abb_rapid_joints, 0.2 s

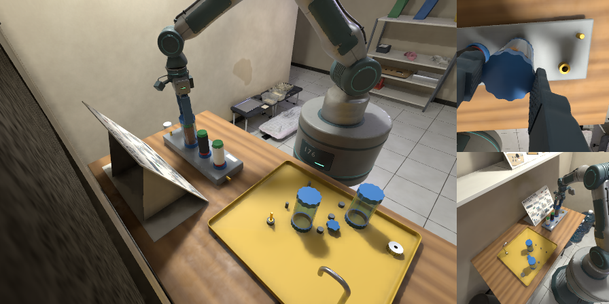R joints 34 35 87 0 58 164, 535 -343 162, 0 -1 -100, -30 -95 1, 54. Torso joints 142. Base. Camera 857 328 569, -47 -61 -64, -77 63 -4
MoveAbsJ [34.1,35.4,86.5,-0.4,57.6,163.7], vmax, fine, tool0;
g_MoveTo 54.4;
Set_torso [142.0];
Set_base [0.0,0.0,0.0];

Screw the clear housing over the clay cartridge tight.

MoveAbsJ [34.2,35.8,85.8,0.0,58.5,163.9], vmax, fine, tool0;
g_MoveTo 45.5;
